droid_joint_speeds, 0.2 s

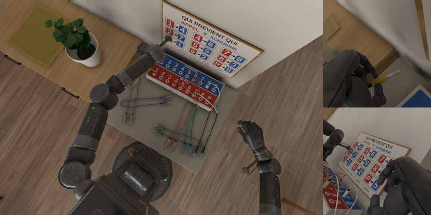R joints 99 46 -123 70 38 52 56, 611 -172 197, 33 72 -60, 25 55 80, 10, tips 17 29 106, 18 65 108, 6 43 74, -10 41 66, -21 39 60. L joints 74 30 -60 48 28 -93 98, 649 424 75, 10 -2 -100, -7 -100 1, 2, tips 18 -35 106, 18 -58 107, 6 -45 62, -10 -44 56, -22 -42 51. Torso joints 271. Base. Camera 339 71 1050, 12 10 -99, 64 -77 0

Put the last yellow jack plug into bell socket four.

[0.00, 0.00, 0.00, 0.00, 0.00, 0.00, 0.00, 0.89, 0.000, 0.000, 0.000, 0.000, 0.000, 0.000, 0.000, 0.000, 0.000, 0.000, 0.000, 0.000, 0.000, 0.000, 0.000, 0.19, -0.06, -0.05, -0.07, 0.12, -0.01, -0.80, 1.00, 0.000, 0.000, 0.000, 0.000, 0.000, 0.000, 0.000, 0.000, 0.000, 0.000, 0.000, 0.000, 0.000, 0.000, 0.000, 0.000, 0.000, 0.000, 0.00]
